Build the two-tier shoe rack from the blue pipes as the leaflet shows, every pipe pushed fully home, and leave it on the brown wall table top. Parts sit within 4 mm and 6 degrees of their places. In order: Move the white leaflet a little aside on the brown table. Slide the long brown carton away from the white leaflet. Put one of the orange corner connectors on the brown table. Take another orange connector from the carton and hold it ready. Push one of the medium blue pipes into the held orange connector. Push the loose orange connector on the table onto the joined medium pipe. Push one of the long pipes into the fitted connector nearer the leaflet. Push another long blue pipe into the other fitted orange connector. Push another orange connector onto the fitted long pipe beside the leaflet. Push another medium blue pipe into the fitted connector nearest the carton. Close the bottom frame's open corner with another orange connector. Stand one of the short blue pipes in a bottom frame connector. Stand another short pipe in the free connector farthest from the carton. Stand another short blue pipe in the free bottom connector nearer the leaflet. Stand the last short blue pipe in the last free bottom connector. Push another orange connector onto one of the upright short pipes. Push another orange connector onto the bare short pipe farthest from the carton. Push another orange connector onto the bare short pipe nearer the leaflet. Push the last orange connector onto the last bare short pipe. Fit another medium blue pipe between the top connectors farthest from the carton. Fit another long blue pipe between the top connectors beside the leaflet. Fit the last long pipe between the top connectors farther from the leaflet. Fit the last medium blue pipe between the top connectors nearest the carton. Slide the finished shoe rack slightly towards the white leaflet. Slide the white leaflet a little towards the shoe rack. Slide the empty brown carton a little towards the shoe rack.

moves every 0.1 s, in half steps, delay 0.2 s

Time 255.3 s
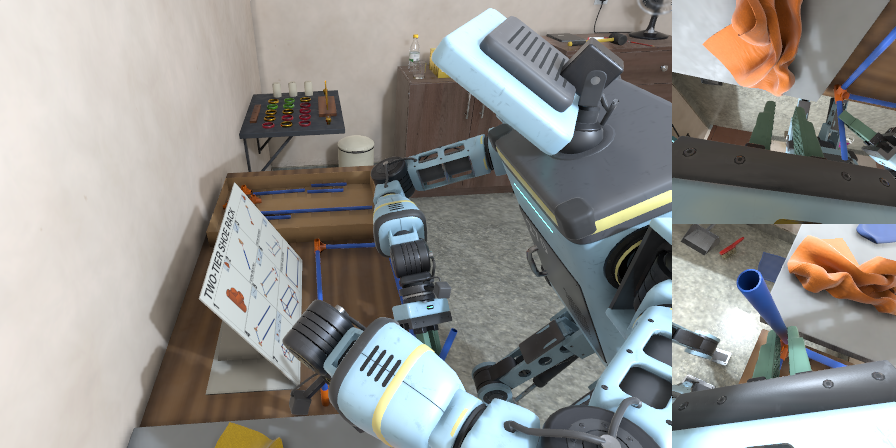C534 R545674382516567428420466451011e536634499 L521654345549587502496499600022e555600296

R493500497514500480500
R491500495517500472500
R490500494517500472500
R491502495514500475500
R493502495513500477500
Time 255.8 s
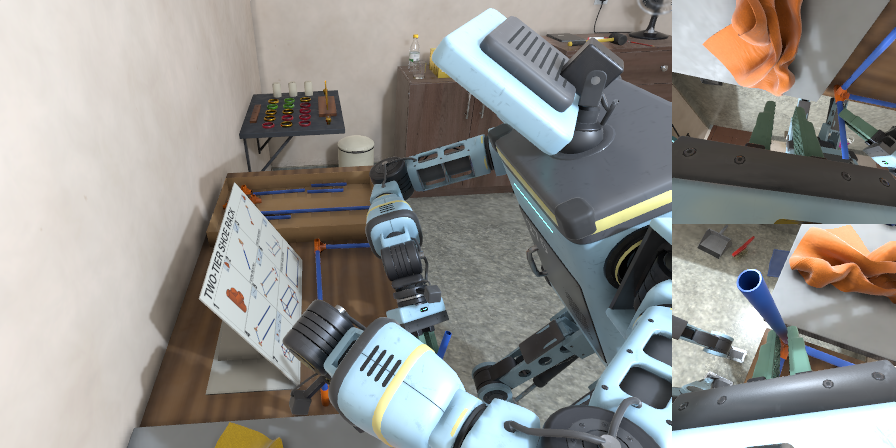C534 R544674381527571435416485448011e534632493 L521654345549587502496499600022e555600296

R495502496
R499502497501500496500
hold
hold
hold
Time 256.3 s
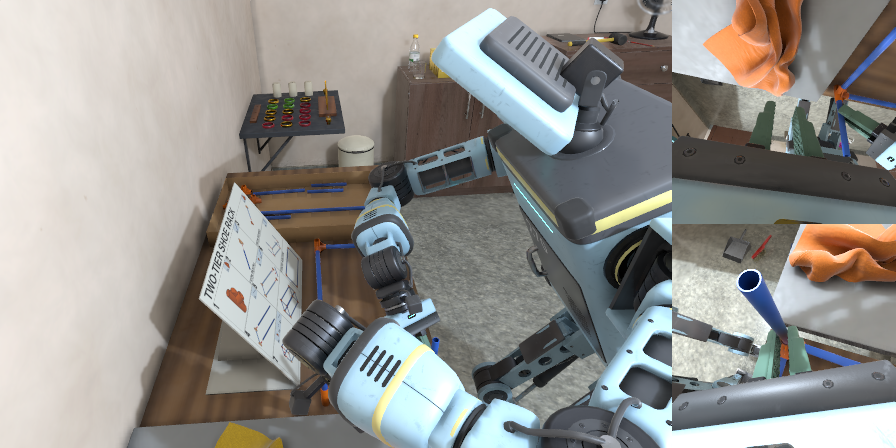C534 R543675380537571440415500448011e534632490 L521654345549587502496499600022e555600296

R497504503
R494508504
R497510503
R499510502
R500508500
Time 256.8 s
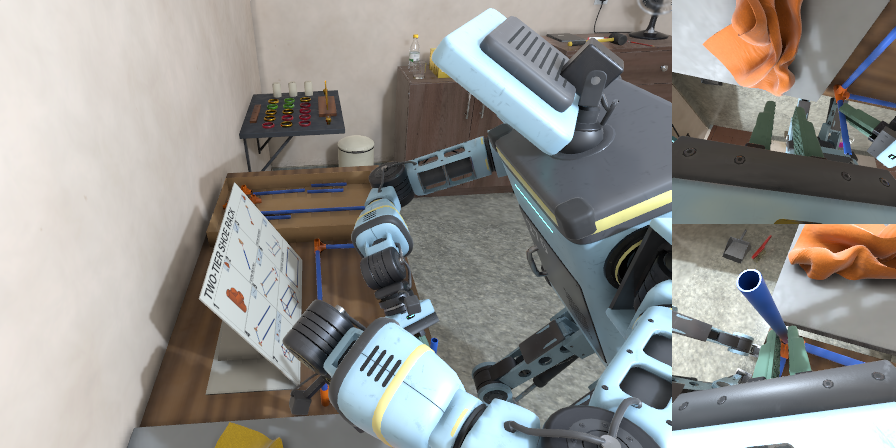C534 R542676381537571440415500448011e534633490 L521654345549587502496499600022e555600296

R500506500
hold
R500504500502500501500
hold
hold
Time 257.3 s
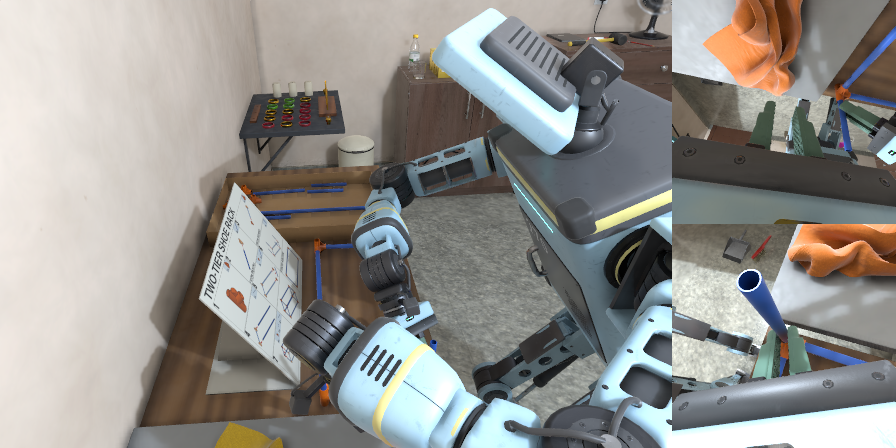C534 R542677381537571440415500448011e535633490 L521654345549587502496499600022e555600296

R501502498
R501502496500500500513
hold
R501500498
hold
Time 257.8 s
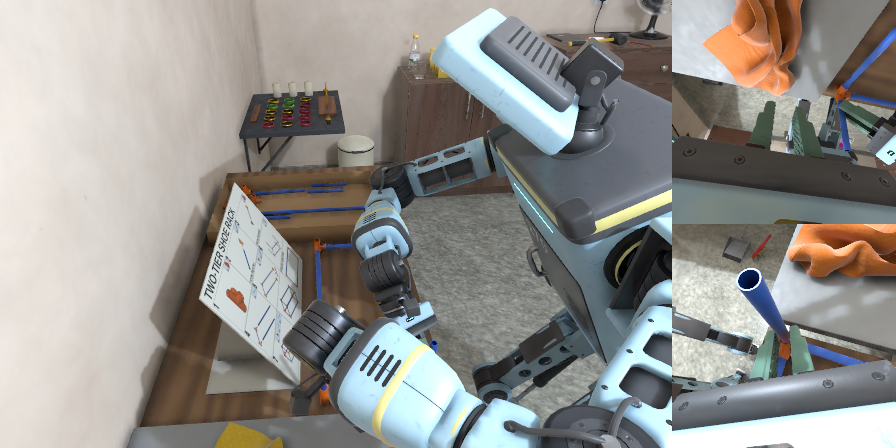C534 R542677380537571440415500448024e534634490 L521654345550587502496499600022e555601296

R500496500 L500498500
R495486509 L500484500
R489474517 L500470500e499476502
R487466523 L500466500e502468501
R487464523 L500470500e502476501
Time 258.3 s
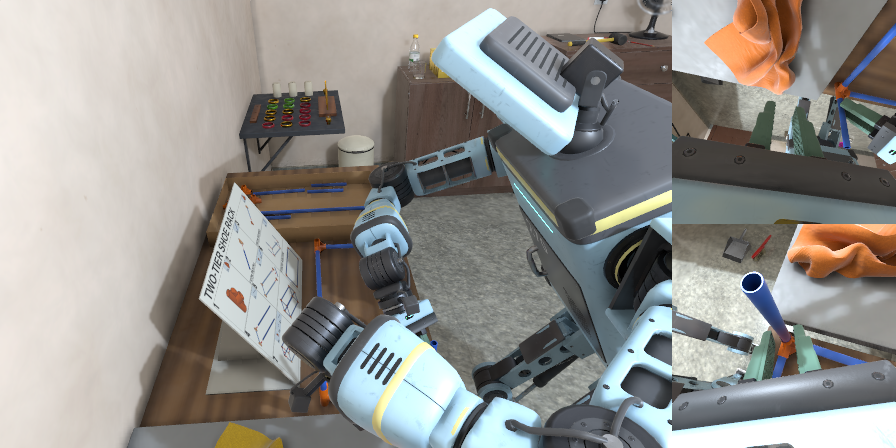C534 R541674382537571440415500448024e534632491 L521651345550587502496499600022e555598296

R488470521 L500482500e499488502
R488476519
R493488512
hold
R500500500
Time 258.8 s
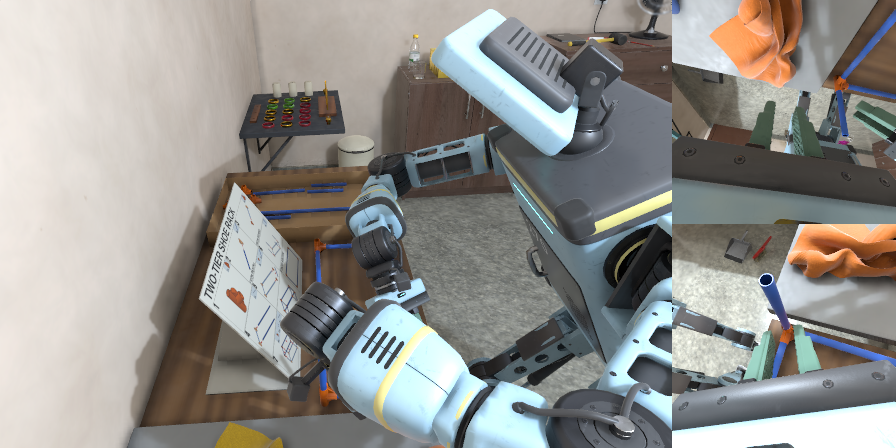C534 R538667387537571440415500448024e533628496 L521646345549587502496499600022e555595296

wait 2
B505495500
B513488500
B522481500
B529475499
B534471499
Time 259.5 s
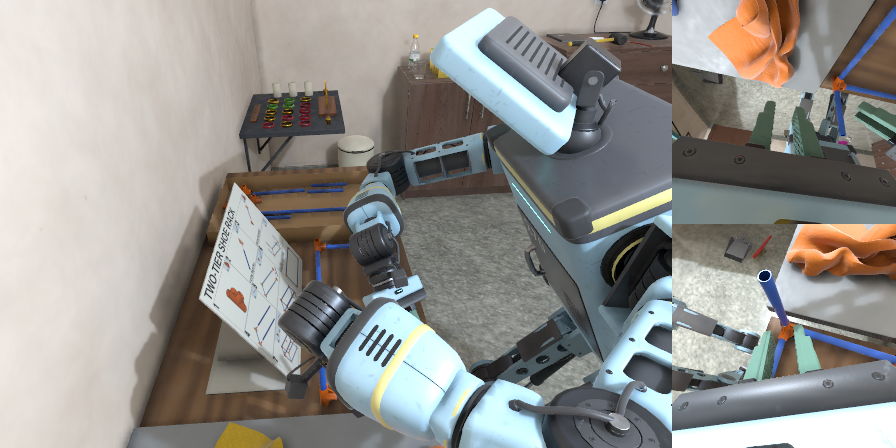C534 R535667390537572441415500448024e528628501 L518646348549587503496499600022e550595301

B535469499
B534471499
B530474500
B523480500
B514487500
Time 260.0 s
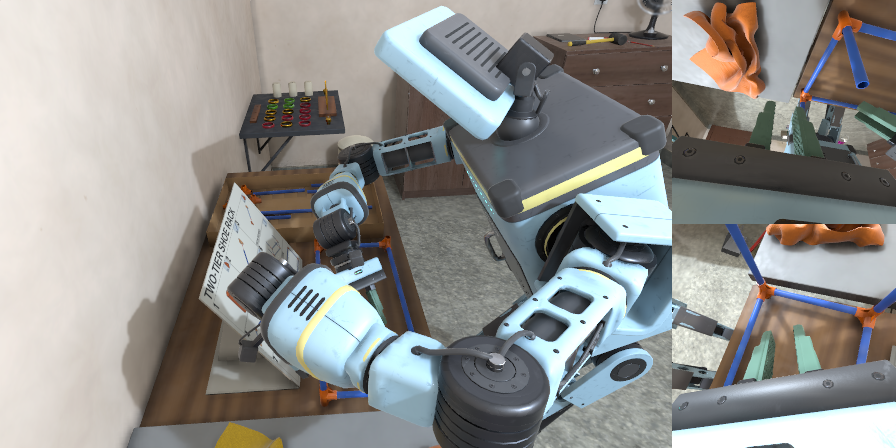C534 R517667405537571440415500448024e513628514 L500646363550587502497500600022e534595314

B506495500
hold
hold
hold
hold
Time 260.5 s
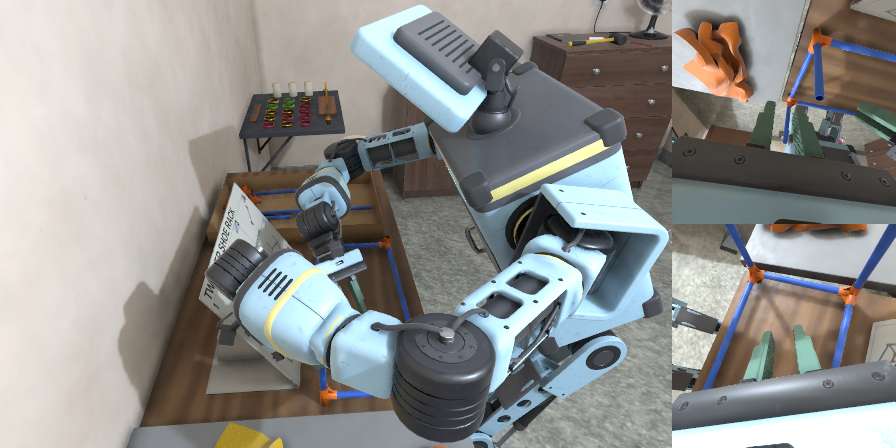C534 R510667411537571440415500448024e506628520 L493646368550587502497499600022e527595320

hold
hold
hold
R494502532498490510516
R489504567497480520500
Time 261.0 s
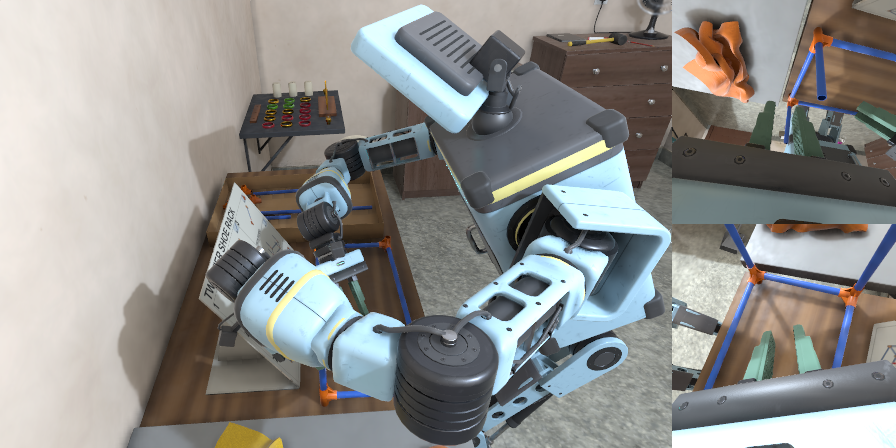C534 R510667411537571440415500448024e506628520 L493646369550587502497499600022e527595320

R486504591495472528500
R486506604496466533500
R483506609498464533500
R483506609498462532500
R481504609497462529500
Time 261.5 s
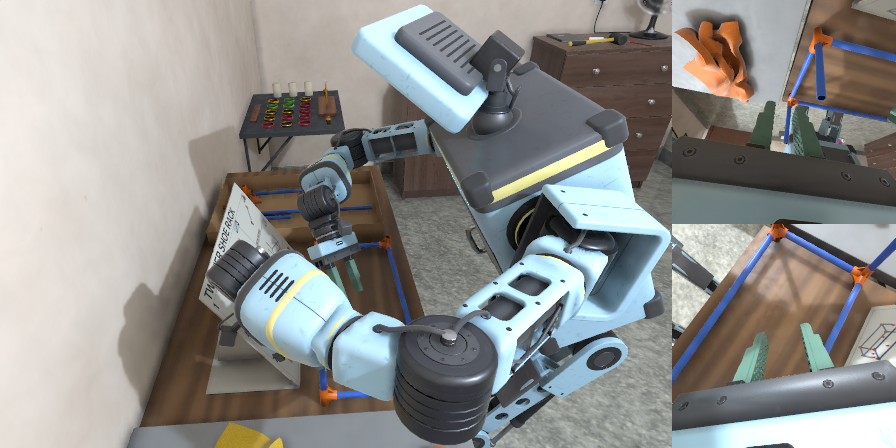C534 R506669436532579447435477428040e512625539 L493646369549587502497499600022e527595320

R481504609497462529500
R483506609499460530500
R484506608500460528500e545476562
R484506608500458528500
R483506609501458526500
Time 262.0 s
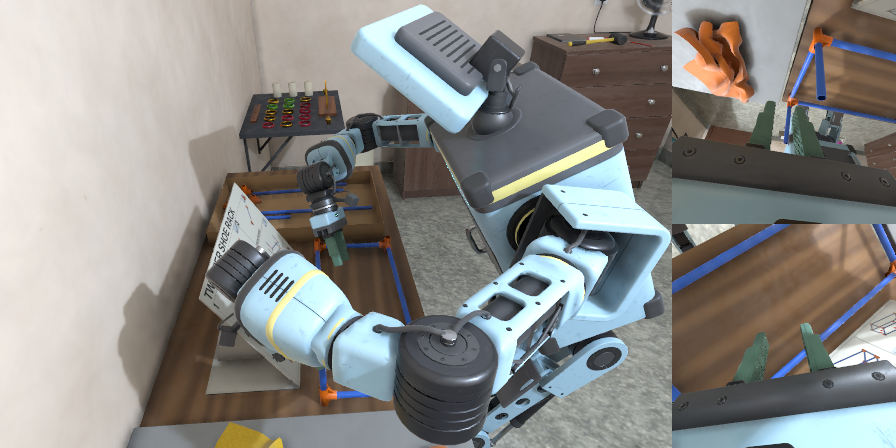C534 R501670466527586456474463411040e523621558 L493646369549587502497499600022e527595320

R481506609501458524500
R481504609503458525500
R483504609503456525500
R483506611501456524500
R481506611502456522500
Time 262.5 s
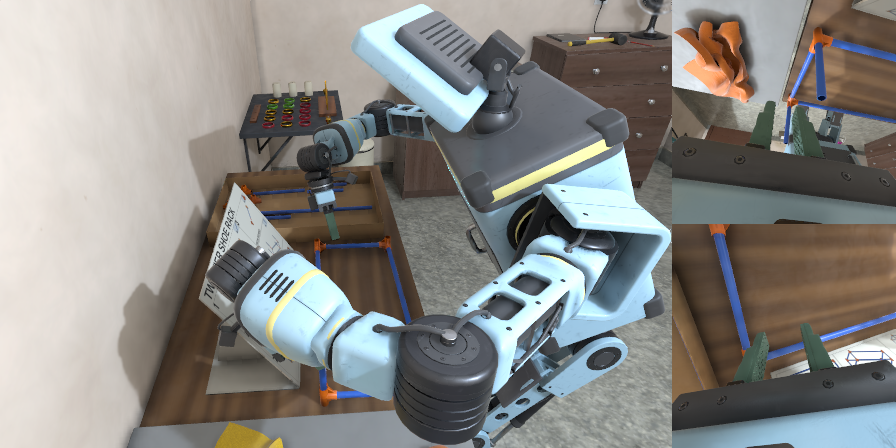C534 R497671496520592467521463410040e538616572 L493646369550587502497499600022e527595320

R481506609505456521500
R481504609505454519500
R483504609505454519500e537480521
R483504609506454517500
R483504611508454518500
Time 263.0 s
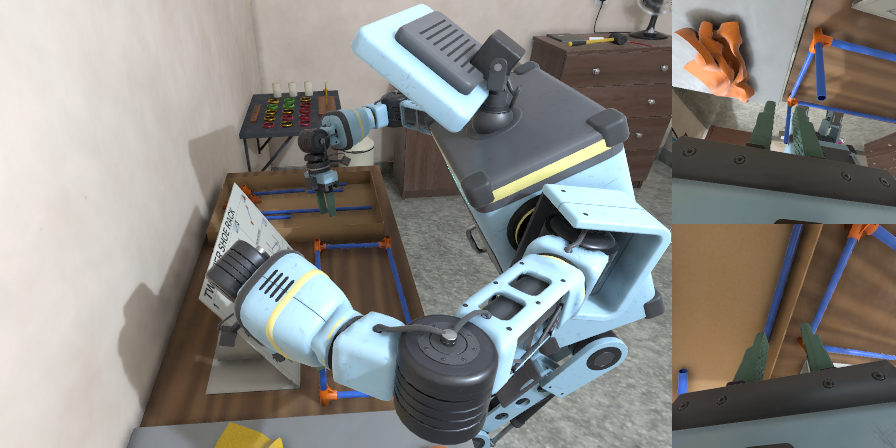C534 R492673526514596477563473427040e550612579 L493646369550587502497499600022e527595320

R481504611509454516500
R481504609509454514500
R483504609508454514500
R483504609508454514500
R481504609510452513500
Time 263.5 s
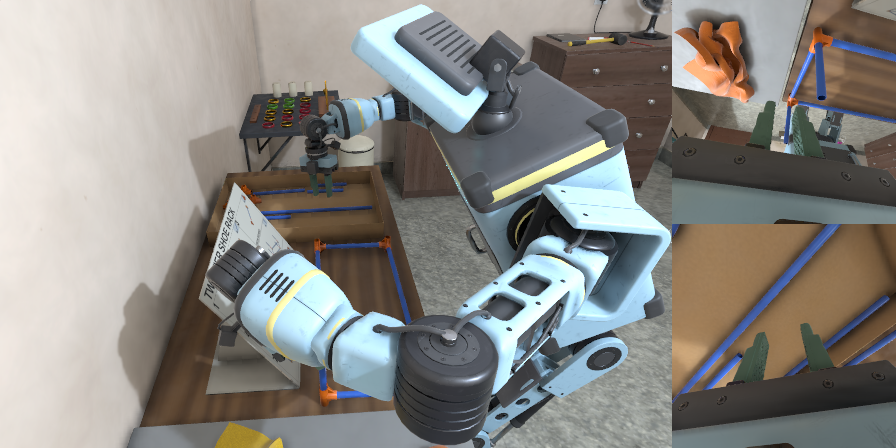C534 R487674557507599488591488460040e558610582 L493646369549587502497499600022e527595320

R481504609513452511500
R484510601512456509500
R486518585510464506500
R491532552507478505500
R497542520503490503500
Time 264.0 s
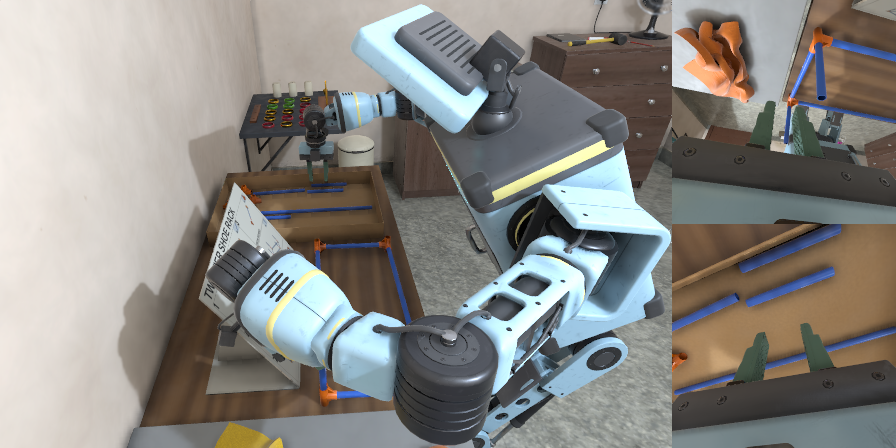C534 R483676585501600499600499499040e559610583 L493646369549587502497499600022e527595320

R499530504e492500499
hold
hold
hold
hold
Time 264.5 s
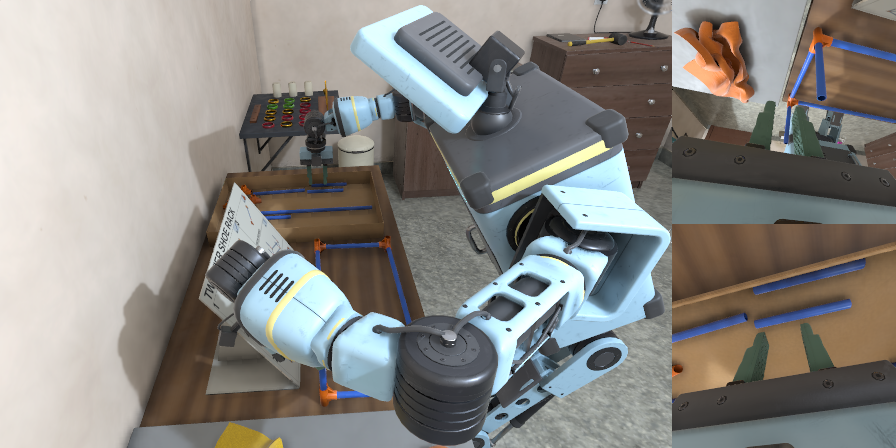C534 R482682588500600500600500504040e558611582 L493646369550587502497499600022e526595320

hold
R501500498
hold
R501500498
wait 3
R499514508
R498530516501500498500
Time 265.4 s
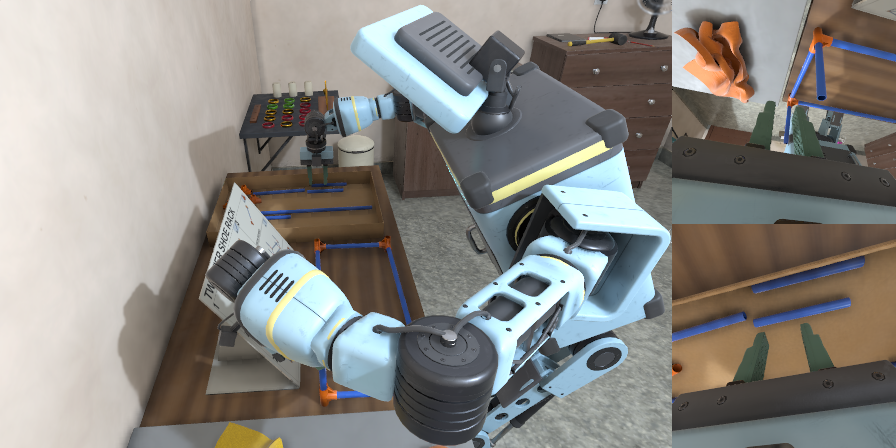C534 R482682587500600500600500504040e558610582 L493646369550587502497499600022e526595320

R497534518
R499528514
R500522511
R500516504
R500508494
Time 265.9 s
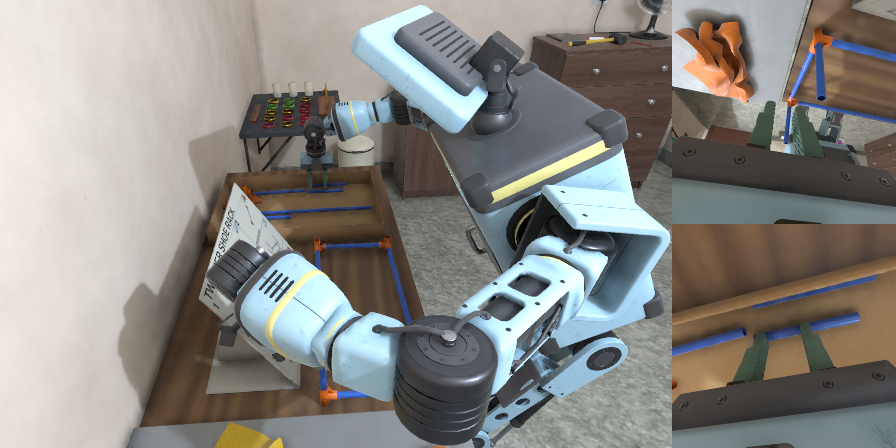C534 R482689591501600500600499504040e555613581 L493646369550587502497499600022e526595320

R501510487
R500510483
R501510481
R501510481
R501510481
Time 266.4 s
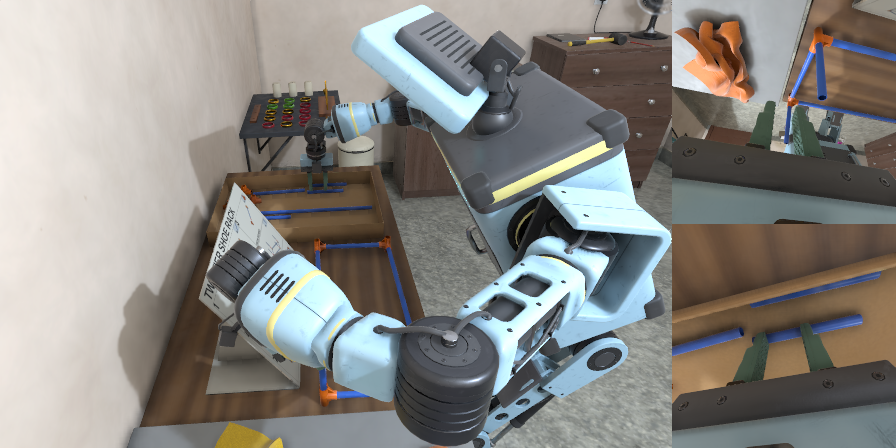C534 R482690588501600500600499504040e556613581 L493646368549587502497499600022e526595320

R501508481
R500506483
R501498492
R499492502
R499496513
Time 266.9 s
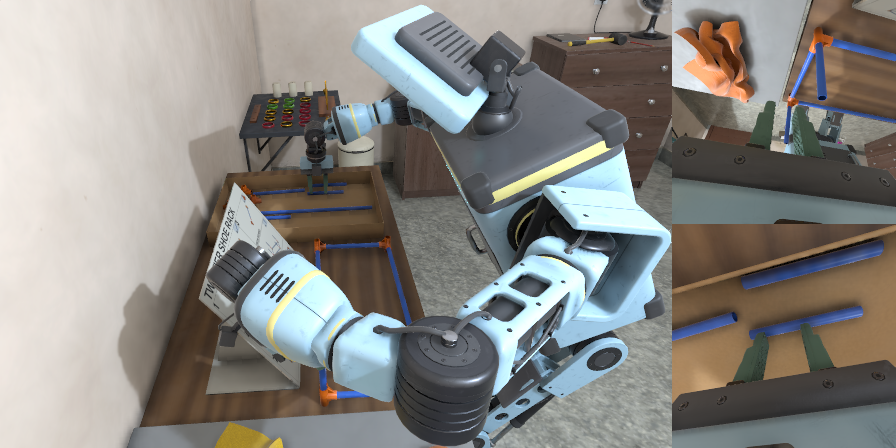C534 R482690584501600501600499504040e556613582 L493646369550587502497499600022e526595320

R500504517
R499510513
R499510504
R499510491
R499508485
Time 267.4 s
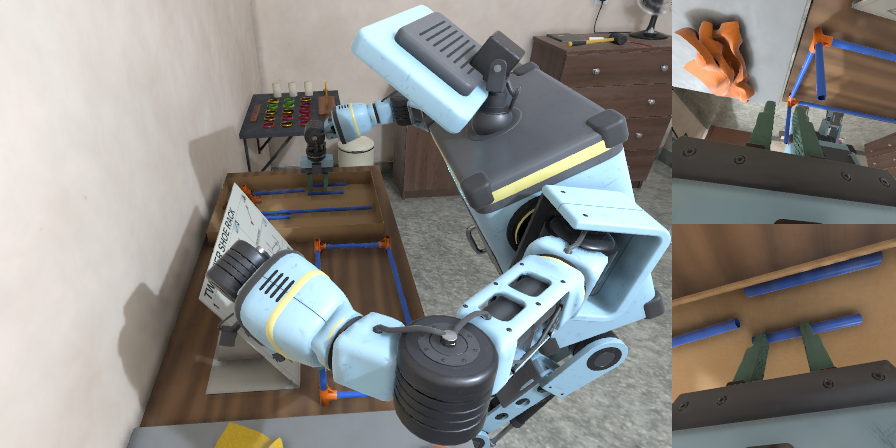C534 R482690587500600500600499504040e556613581 L493646369549587502497499600022e526595320

R499500485
R500492489
R500490494
hold
hold
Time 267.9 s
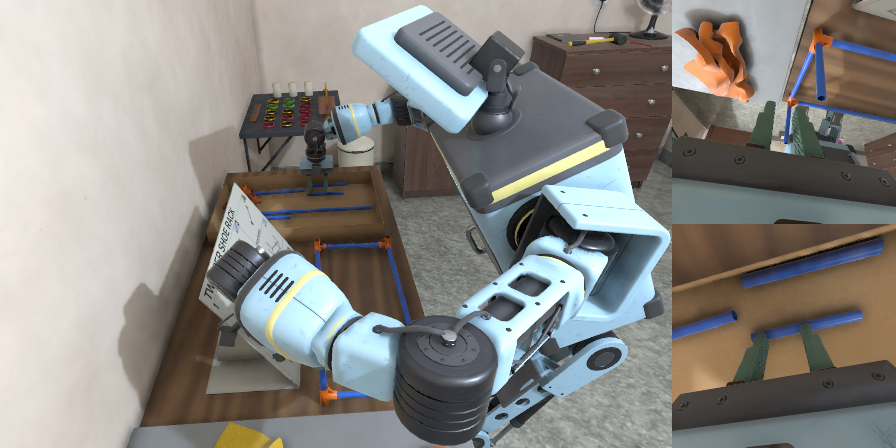C534 R482689584501600500600499504040e557613582 L493646369550587502497499600022e526595320

hold
R500478500499506504500
R498458499499516508479
R498460499497534518500
R498474499494552526500
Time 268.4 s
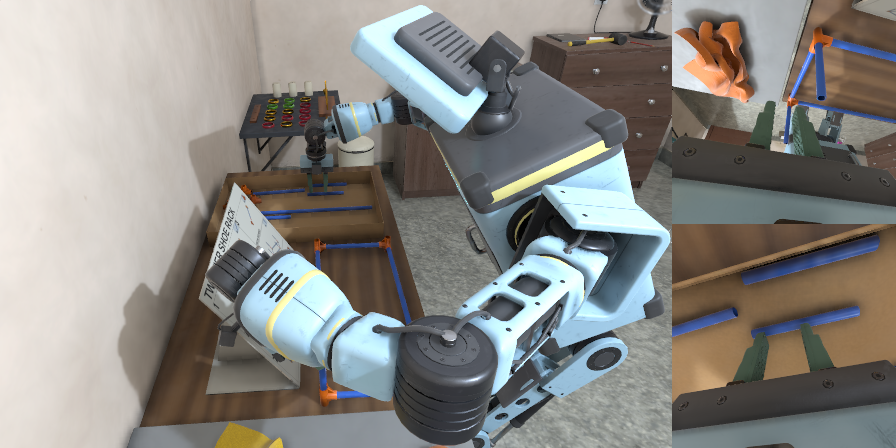C534 R482685584498600500600502500040e559611583 L493646369550587502497499600022e526595320

R497482501488560530500
R496486500484560530500
R496488499482560530500
R498490499480558531500
R498490499475558531500
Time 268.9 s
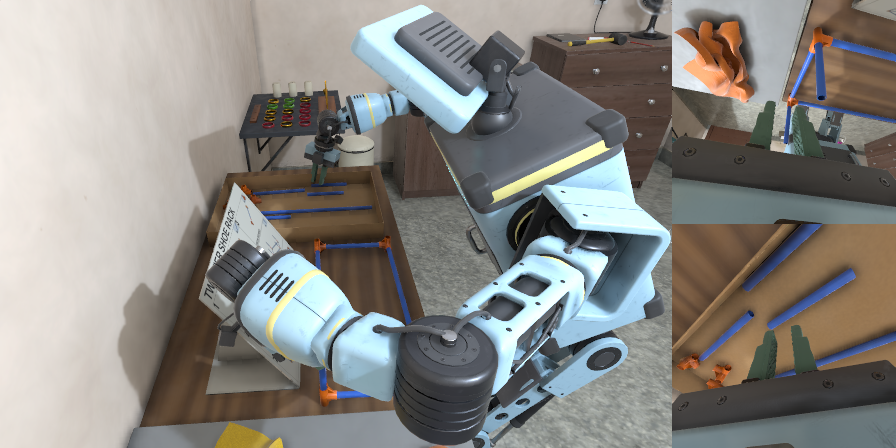C534 R481679584473596498584523451019e572606586 L493646369550587502497499600022e526595320

R498490499471556530500
R498490499469554529500
R497492501465552529500
R498494499461550530500
R500500500461546528500
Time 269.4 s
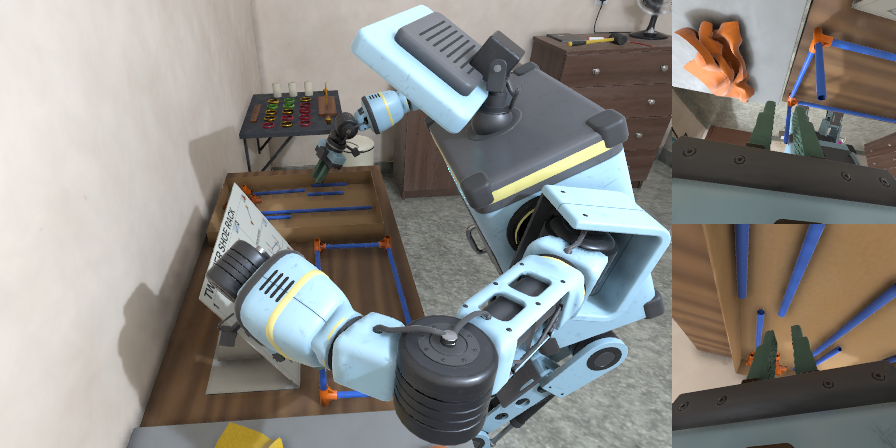C534 R480676583446584497538522410019e583601587 L493646369550587502497499600022e526595320

R500514500471534521500
R500528500482520512500
R498522499492508505500
hold
hold
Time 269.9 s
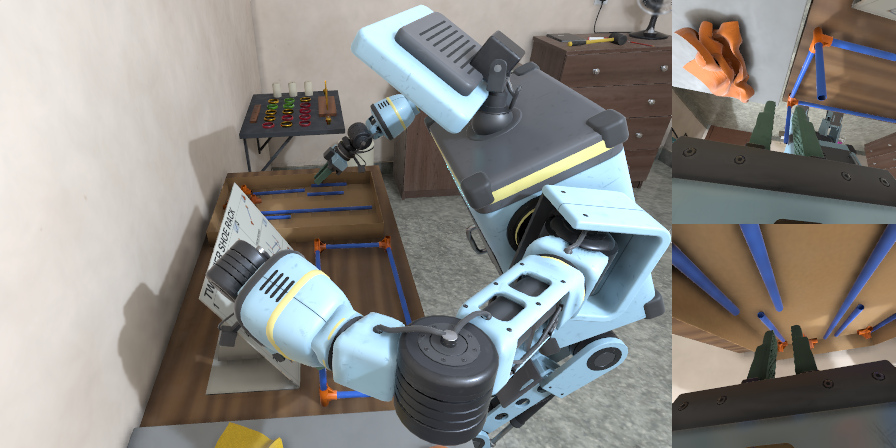C534 R480680583430571497505500400019e585600587 L493646369550587502497499600022e526595320

R502500501500500500500
hold
R500504500
R499524502
R498542506
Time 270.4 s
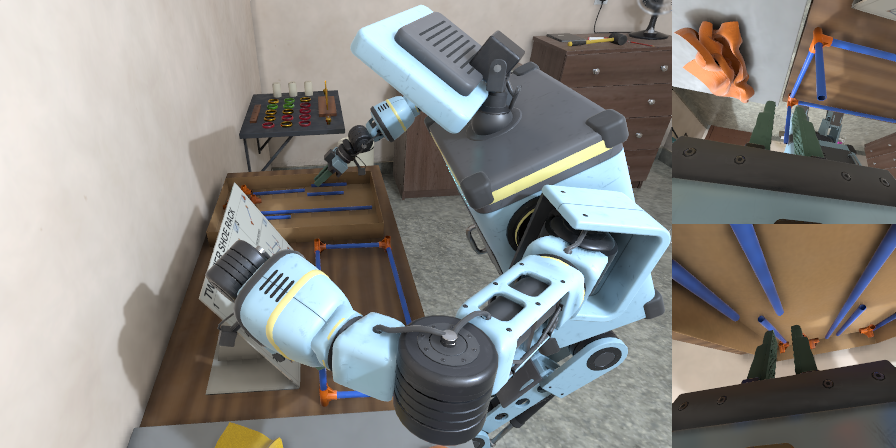C534 R480680583430571496505500400019e585600587 L493646369549587502497499600022e526595320

R498544506
R497536501
R500530500
R500526500
R501518503
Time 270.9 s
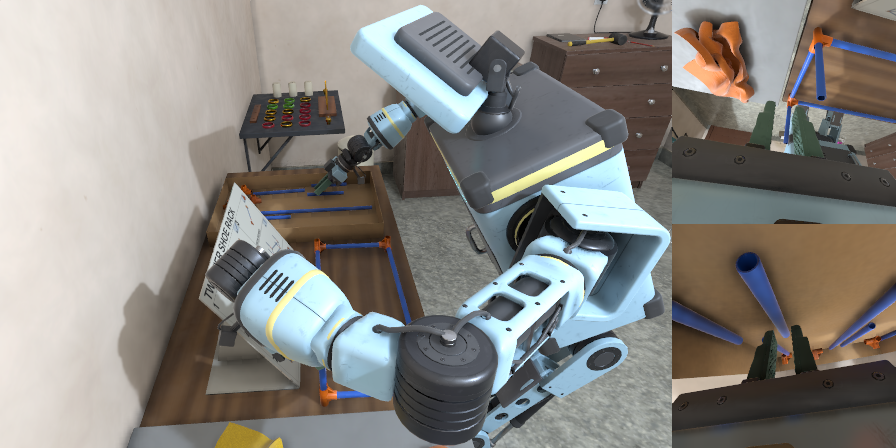C534 R480690584430571496505500400019e580604587 L493646369549587502497499600022e526595320

hold
R500510500501502498481
hold
R503510499
R503510499
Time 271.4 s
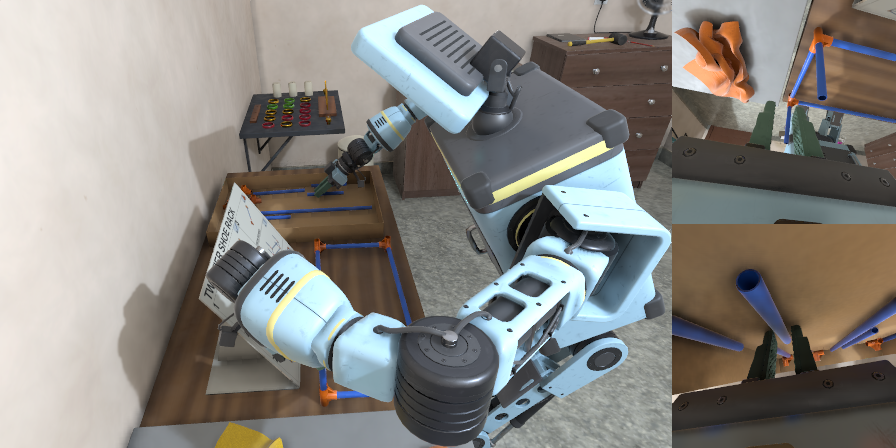C534 R480691584429570497504500400012e580605587 L493646368549587502497499600022e526595320

hold
hold
R502486501
R503462499
R500444494496500499500e527482502
R504444484491502495500e523486500
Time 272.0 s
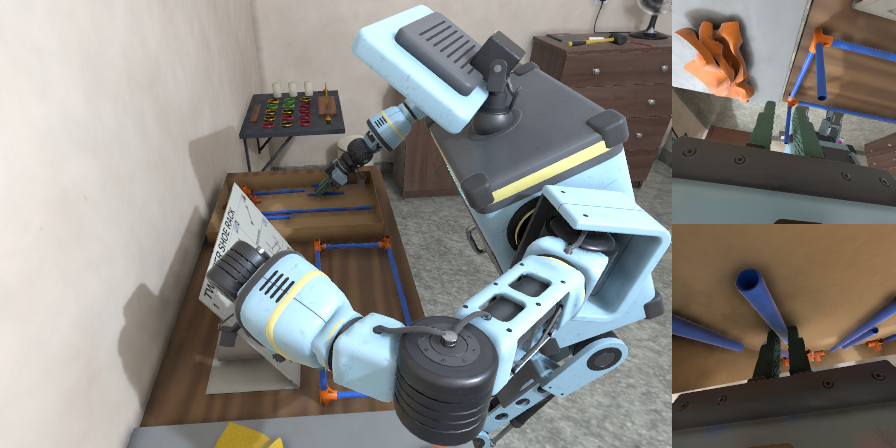C534 R480689584429571497504500400011e582603587 L493646369550587502497499600022e526595320

R508452458480506486500e517490500
R512462430465510474500
R517476406455514461500
R521482390449516454500
R523484385449520450500
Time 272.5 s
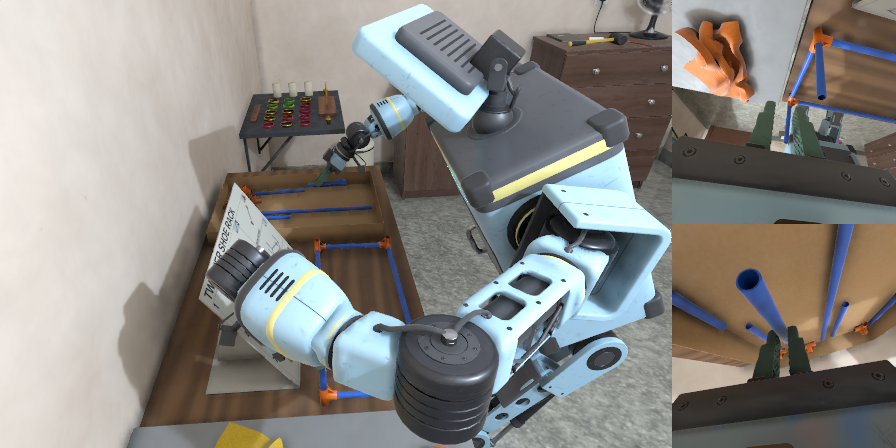C534 R482676573440579486496480402011e585601587 L493646369549587502497499600022e526595320

R524484383450522446500
R524482383453522443500
R523480385454520441500
R523480385457520440500
R523480385462520438500
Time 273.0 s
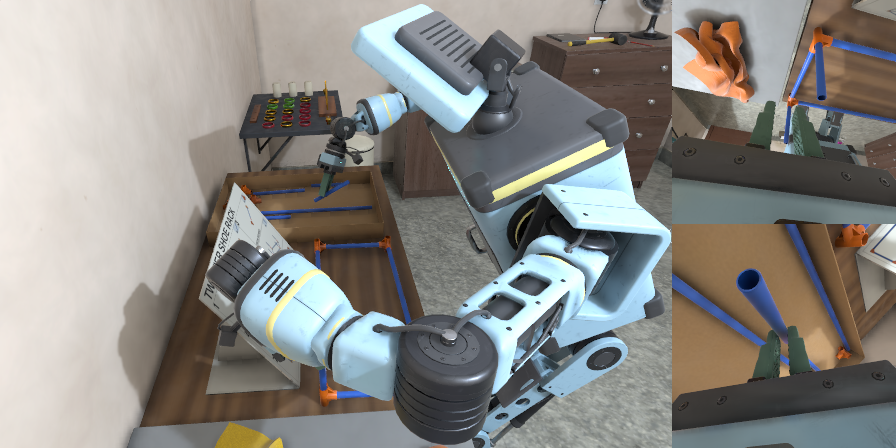C534 R489671541476586455460449423011e573605586 L493646369550587502497499600022e526595320

R524478387464518437500
R523480397469516441500e439522481
R515502429480512458500e455516485
R506526462490506477500
R503524486495502492500
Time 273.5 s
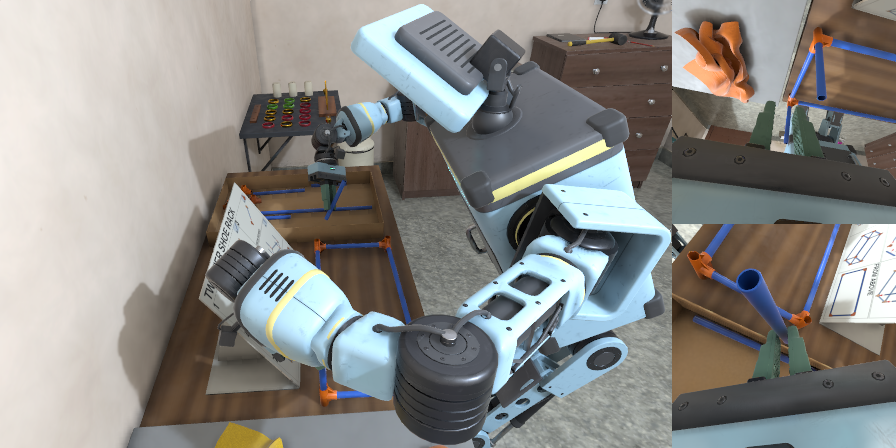C534 R495665512512570430423462449011e557612582 L493646369549587502497499600022e526595320

hold
hold
R500500500
R497500497
R480504486
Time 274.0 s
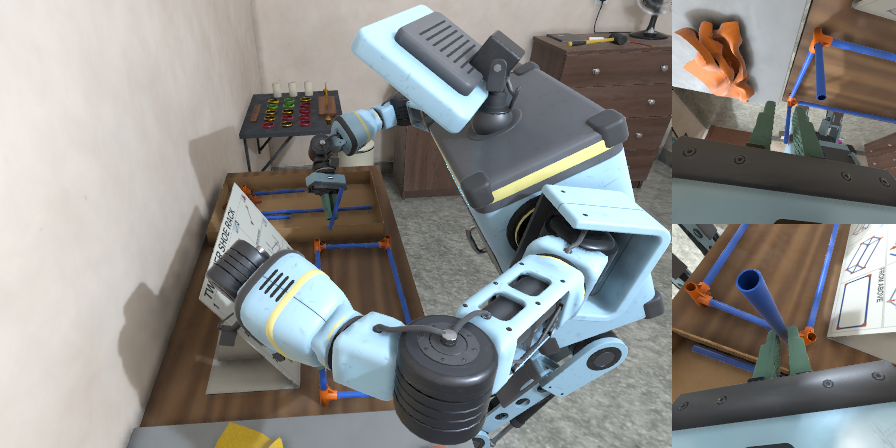C534 R496669509515567427420466452011e556613581 L493646369549587502497499600022e527595320

R463508473501500498500
R457510466
R460508470
R477504482
hold
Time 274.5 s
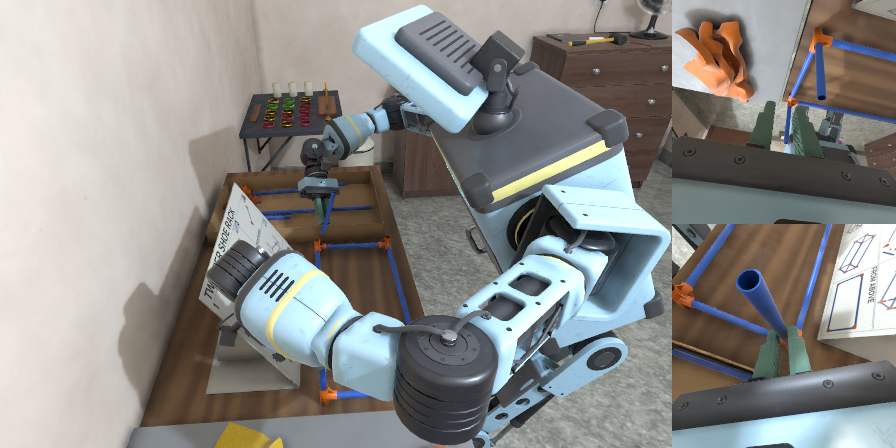C534 R488671503516567428419467451011e546617577 L493646369550587502497499600022e526595320

R500500500
R500500500
R500502500
R499508502
R501514503
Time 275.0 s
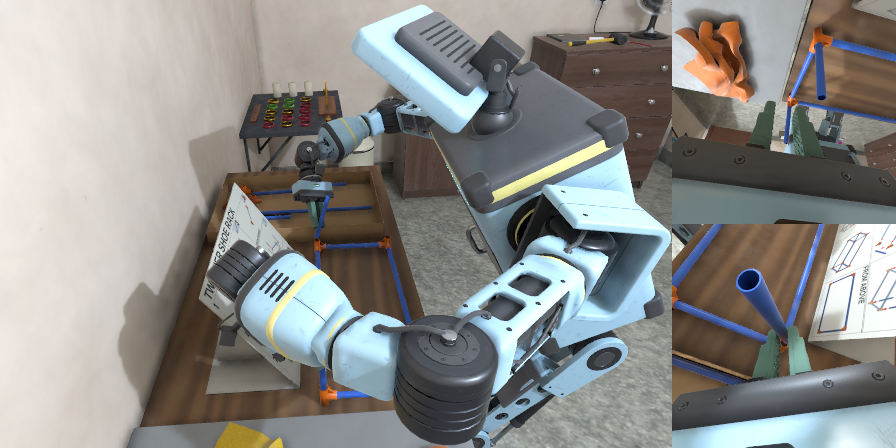C534 R486671502515567428419466451011e545617576 L493646369549587502497499600022e526595320

R501512503
R499508502
R498506499
R500506500
R502504501
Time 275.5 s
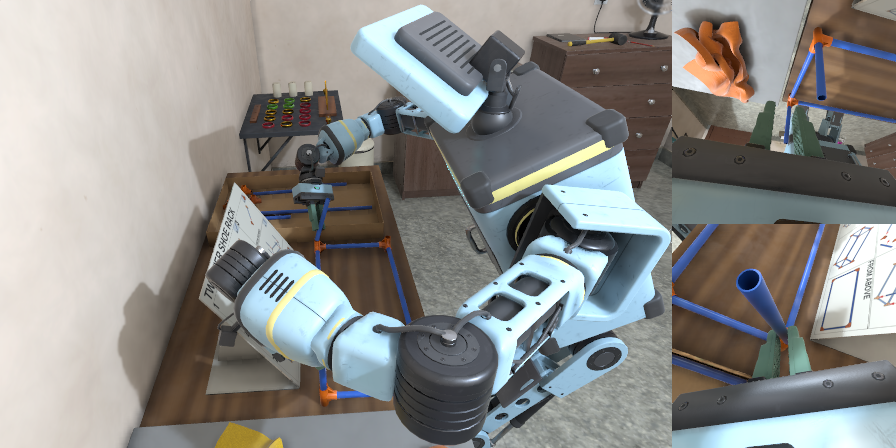C534 R486674502515567428419466451011e545618576 L493646369549587502497499600022e526595320

R502502501
R504502501
R502502501503500499500
R498500499509500488500
R493500495513500477500
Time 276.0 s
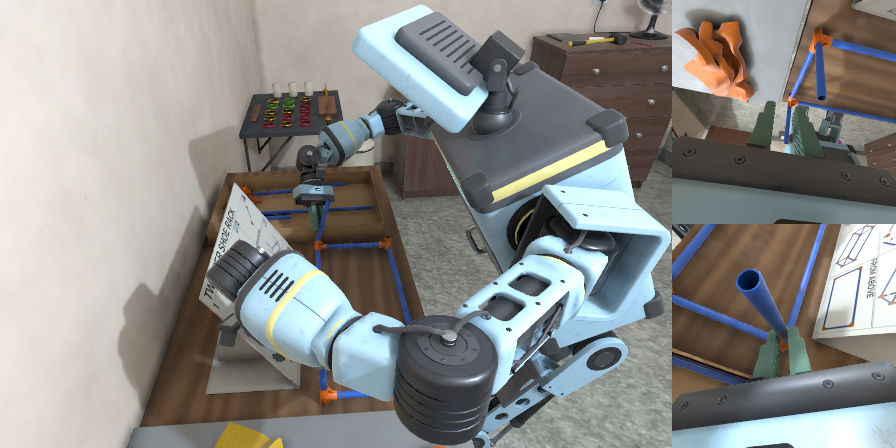C534 R487675502515567428419466451011e545618576 L493646369550587502497499600022e526595320

R490500494515500473500
R491502495517500472500
R491502495516500474500
R493502495513500477500
R497502497507500488500
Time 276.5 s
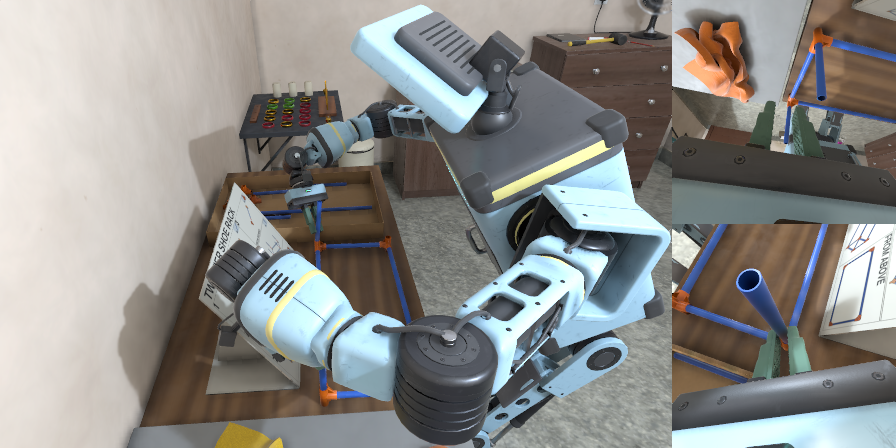C534 R485675501532572438414494449011e535618569 L493646369549587502497499600022e526595320

R499504497
hold
hold
hold
R503504499
R503508497
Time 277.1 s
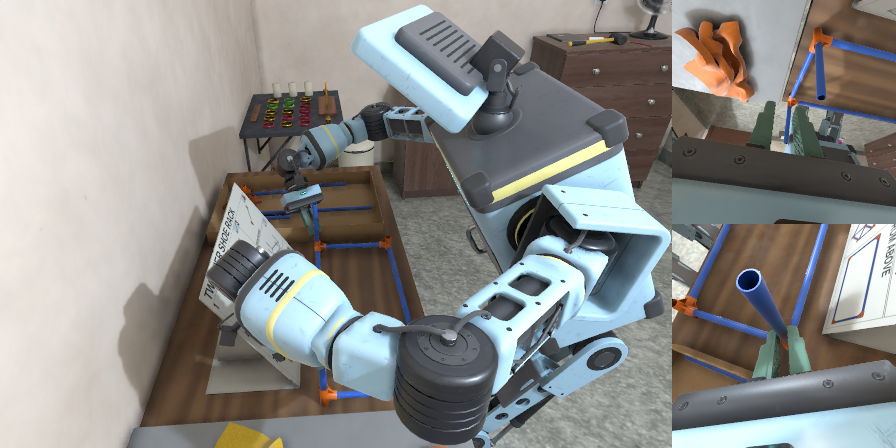C534 R484676501536572440414500449011e532619567 L493646369549587502497499600022e526595320

R503508497
R501508498e496496499
R500508500
R500506500
hold
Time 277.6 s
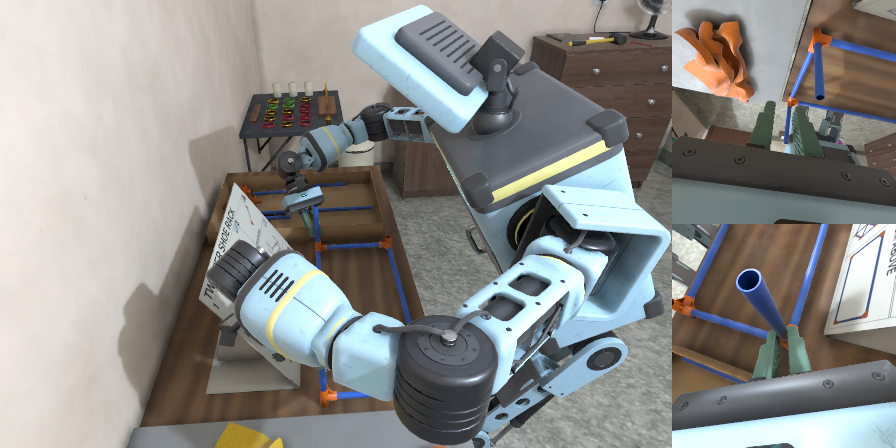C534 R485677500536572440414500449011e532619567 L493646369550587502497499600022e526595320

hold
R500504500
R500502500503500499513
R500500500
hold
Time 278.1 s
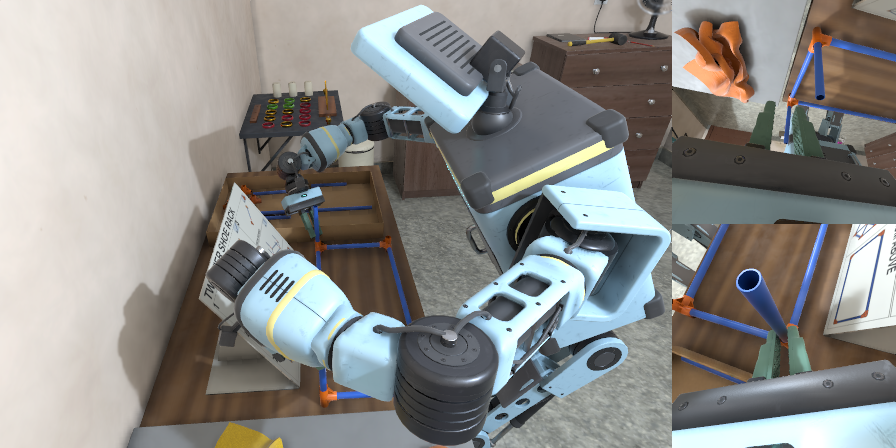C534 R485678500536572440414501449018e532619567 L493646369550587502497499600022e526595320

hold
R499498502
R493482512
R487464523499498502500
R485460533498494506500
R486464542498490510516
